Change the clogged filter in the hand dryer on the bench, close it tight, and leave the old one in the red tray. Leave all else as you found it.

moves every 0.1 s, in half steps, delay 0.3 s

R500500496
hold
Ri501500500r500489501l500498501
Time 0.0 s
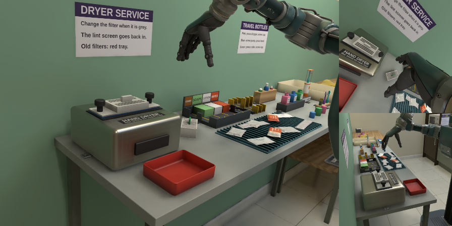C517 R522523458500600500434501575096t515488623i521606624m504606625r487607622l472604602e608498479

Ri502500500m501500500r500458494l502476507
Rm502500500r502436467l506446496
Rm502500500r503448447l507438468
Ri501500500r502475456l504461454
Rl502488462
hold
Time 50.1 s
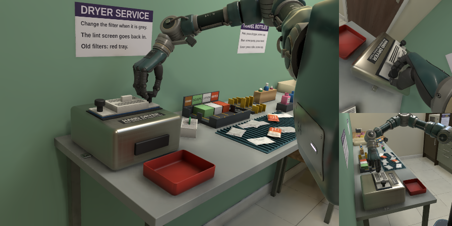C517 R489553471500600500430500428020t515526624i524562625m506560625r490540563l479539557e575484459

R502496496498386500500t501517495i497486496m500490496r500500497l500500498
R502496496498374500500l500500498
R504496496496372500500r500501497l500501498
R504496496498372500500
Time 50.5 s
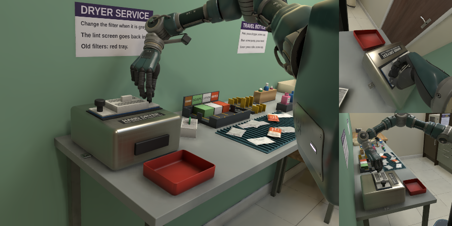C517 R489553471500600500498500400020t515527624i524563626m506561625r491540559l479539554e554480456

R504496496498374500500
R504494496498372500500i498486495r499501499l500501499
R504494498498372500500
R504494498500372500500
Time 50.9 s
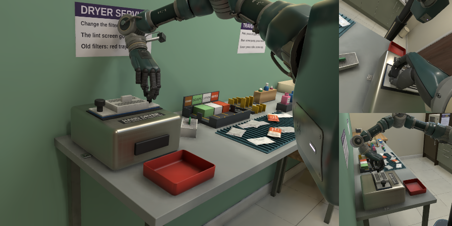C517 R490553470499600500568500427020t515527624i524563626m506560625r491541557l479540552e537479451

R502492498500372500500r500502499l500501499e518468493
R502492498500372500500e536468500
R502492498498372502500
R500490498498372502500
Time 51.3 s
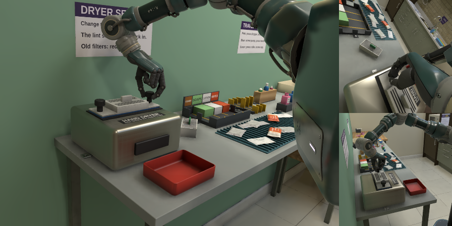C517 R491553470501600499599499517020t515526624i524563626m506560625r490542556l478541551e536472447

R500490498498372502500
R500490496500372502500
R500488496500372502500
R498488496500378502500
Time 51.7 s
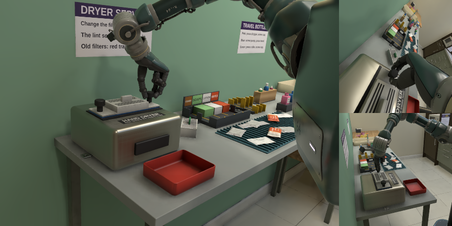C517 R491553471501600499559500581020t515526624i524562626m506560625r490543556l478542550e550467450

R498488494500384502500
R499494492498390500500e607530505
R498502494498394500500
R500502494498402500500m500492497e565498488
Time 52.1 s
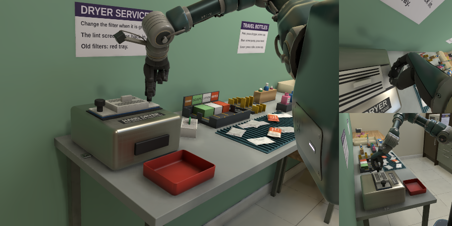C517 R491552471500600500479500598020t515526624i524562626m506560625r490543556l478542550e574473455

R502502494498416500500
R502502494496428500500
R502502494496434500500e520510499
R502500496498444500500
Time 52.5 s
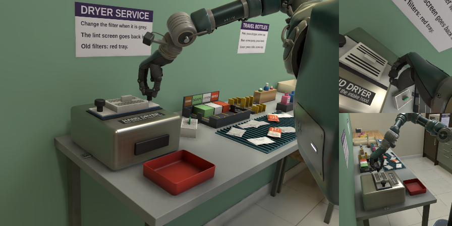C517 R491552472500600501422500563020t515526624i524562626m506560625r490543556l478542550e587473453

R502500496498468500500
R502500494498488500500
hold
hold
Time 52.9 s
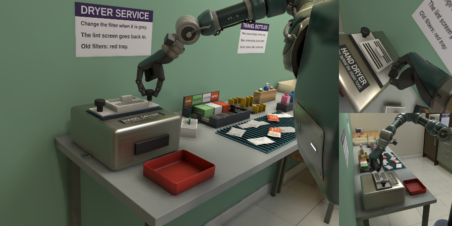C517 R490552472500600501405500530020t515526624i524562626m507560625r490543556l478542550e590475453

R502494496
R502488496498504500500
R504482496500510500500
R506480494500516500500
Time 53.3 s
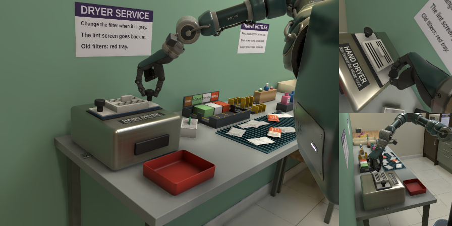C517 R490552472500600501404500529020t515526624i524562626m507560625r490543556l478542550e590476453

R513484481500522500500t501512497i498490497m499496498
R524490466500526500500
R541494447500528500500
R550498435500528500500
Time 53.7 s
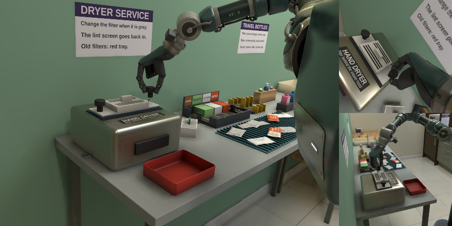C517 R491548470500600500408500538020t515526624i524562626m506560625r490543556l478542550e591471451

R548508435500528502500t502514497m500495498
R539520449500528502500t502516496i499489496
R522526470500528500500t502518495i498488495m500494497
R507524489500526500500t502519495
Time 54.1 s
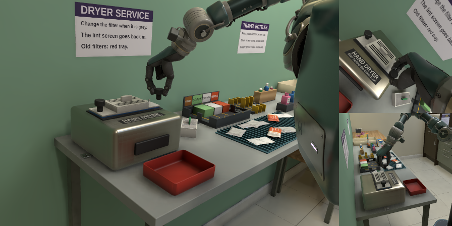C517 R500549459500600500417500555020t515525624i523562626m506560625r490543556l478542550e594462445

R500522496500524500500t501513497i498491497m500496499
R500520498500520500500m500497499
R500514496500512498500
R500510496
